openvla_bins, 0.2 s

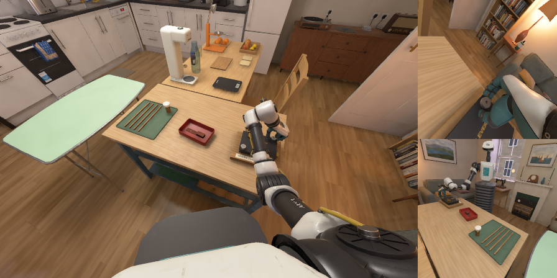R 343 -8 741, -1 61 79, 100 3 -1, 33, tips 15 23 124, 24 70 125, 6 71 125, -10 41 58, -22 40 53. Base. Head -9 50. Camera 1424, 1 -61 -80

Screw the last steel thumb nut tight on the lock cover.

128 128 128 128 73 57 87 128 128 128 128 127 128 129 127 128 128 128 129 128 128 129 128 128 128 128 128
